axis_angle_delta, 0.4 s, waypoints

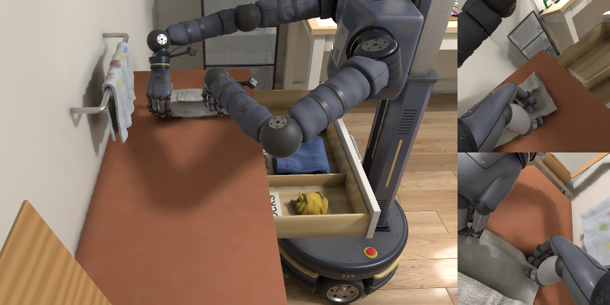R 640 57 766, 1 -5 -100, -9 100 -5, 9, tips 15 33 125, 21 58 125, 4 56 125, -12 56 122, -27 57 109. L 471 38 768, 2 -12 -99, -10 99 -12, 15, tips 15 -29 125, 21 -59 125, 4 -59 125, -12 -52 121, -28 -58 109. Base. Camera 406 1213 1550, 2 -77 -63, -100 -3 0

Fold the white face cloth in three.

right position: 0.0 -0.4 -0.3; rotation: 0.28 0.90 -0.33 0.2; gripper: 0.0; thumb: 0.0 0.9 0.0; index: 0.0 -0.9 0.0; middle: 0.0 -0.8 0.0; ring: 0.0 -0.8 0.0; little: 0.0 -0.8 0.0
left position: 0.0 -0.4 -0.4; rotation: -1.00 -0.09 0.01 1.7; gripper: 0.0; thumb: 0.0 -1.1 -0.1; index: 0.0 0.8 0.0; middle: 0.0 0.8 0.0; ring: 0.0 0.4 0.0; little: 0.0 0.8 0.0
base: 0.0 0.0 0.0
